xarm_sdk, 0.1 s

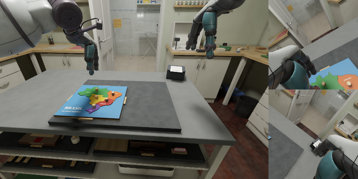R 723 -260 279, 0 0 -100, 100 0 0, 119, tips 21 -14 152, 30 130 154, 6 130 155. L 822 166 175, 0 0 -100, -100 -1 0, 32, tips 22 -31 153, 30 -84 154, 6 -84 154. Camera 269 -3 371, 87 -4 -49, -4 -100 0
right.set_servo_cartesian([723.4, -259.9, 279.0, 179.9, 0.0, 90.0])
right.set_gripper_position(850)
right.move_thumb(21.3, -13.5, 151.9)
right.move_index(30.0, 129.6, 153.6)
right.move_middle(5.7, 130.2, 154.5)
left.set_servo_cartesian([821.7, 165.6, 174.9, 179.7, 0.3, -89.3])
left.set_gripper_position(232)
left.move_thumb(21.6, -31.4, 153.2)
left.move_index(29.7, -84.1, 154.5)
left.move_middle(5.8, -84.3, 154.3)

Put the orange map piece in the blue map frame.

right.set_servo_cartesian([724.2, -261.2, 278.5, 180.0, 0.0, 90.0])
left.set_servo_cartesian([824.3, 173.1, 180.9, 180.2, 0.0, -90.8])
left.set_gripper_position(234)
left.move_thumb(21.9, -32.2, 152.5)
left.move_index(29.6, -84.4, 154.5)
left.move_middle(6.1, -85.0, 154.3)
